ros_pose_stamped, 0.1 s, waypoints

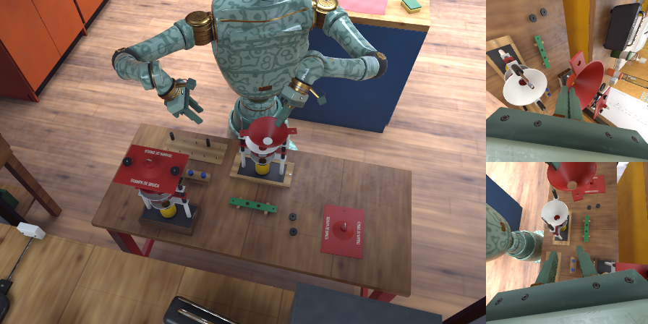R 478 -294 417, 8 53 -85, 99 -15 0, 36. L 526 -36 370, 41 -55 -73, 43 -58 69, 1. Base. Camera 1338 -275 1365, -56 8 -82, 18 98 -3
right_pose: {position: {x: 0.4784, y: -0.2942, z: 0.4166}, orientation: {x: -0.728, y: -0.627, z: -0.209, w: 0.182}}
right_gripper: {position: 0.0364}
left_pose: {position: {x: 0.5260, y: -0.0357, z: 0.3705}, orientation: {x: 0.882, y: 0.292, z: 0.115, w: 0.352}}
left_gripper: {position: 0.0011}
base: {forward: 0.0000, left: 0.0000, turn_left: 0.000}

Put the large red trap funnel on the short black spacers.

right_pose: {position: {x: 0.4781, y: -0.2948, z: 0.4163}, orientation: {x: -0.728, y: -0.627, z: -0.209, w: 0.181}}
left_pose: {position: {x: 0.4700, y: -0.0290, z: 0.3505}, orientation: {x: 0.908, y: 0.195, z: 0.077, w: 0.362}}
left_gripper: {position: 0.0001}
base: {forward: 0.0002, left: 0.0004, turn_left: 0.001}
